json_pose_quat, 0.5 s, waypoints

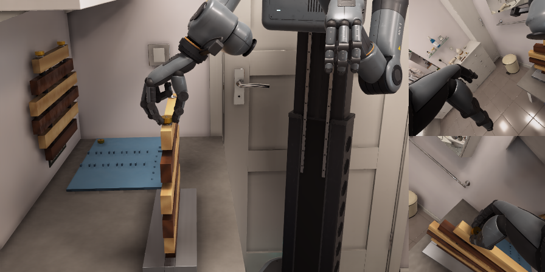R 702 -74 352, 0 0 -100, 60 -80 0, 17, tips 15 29 124, 25 60 125, 6 65 124, -13 42 57. L 510 217 464, 0 0 -100, -94 -33 0, 96, tips 17 13 122, 29 -106 123, 6 -107 125, -18 -107 121. Camera 1424 489 627, -79 -51 -33, -54 84 -2
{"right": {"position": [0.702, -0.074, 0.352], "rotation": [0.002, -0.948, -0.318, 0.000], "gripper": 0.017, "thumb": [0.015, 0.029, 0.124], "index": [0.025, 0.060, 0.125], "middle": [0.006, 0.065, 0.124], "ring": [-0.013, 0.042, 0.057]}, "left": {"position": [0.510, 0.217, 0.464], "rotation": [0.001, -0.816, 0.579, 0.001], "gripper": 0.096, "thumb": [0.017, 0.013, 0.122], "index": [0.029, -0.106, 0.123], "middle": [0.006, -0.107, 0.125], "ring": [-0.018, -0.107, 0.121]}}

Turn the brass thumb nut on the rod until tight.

{"right": {"position": [0.700, -0.075, 0.350], "rotation": [0.001, -0.972, -0.233, 0.004], "gripper": 0.003, "thumb": [0.019, 0.042, 0.120], "index": [0.024, 0.054, 0.123], "middle": [0.006, 0.059, 0.122], "ring": [-0.013, 0.043, 0.056]}, "left": {"position": [0.510, 0.216, 0.465], "rotation": [0.001, -0.815, 0.580, 0.001]}}
